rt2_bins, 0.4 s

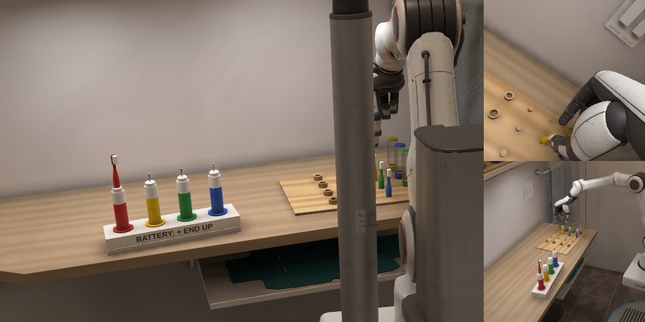R 730 -39 130, -1 1 -100, 100 5 -1, 9, tips 21 45 177, 22 88 178, 9 62 105, -14 57 94, -30 55 84. Camera -913 320 639, 95 -2 -31, -4 -100 -8

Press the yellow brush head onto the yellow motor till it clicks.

0 130 123 115 128 128 128 238 128 128 128 128 128 128 128 128 128 128 128 128 128 128 128
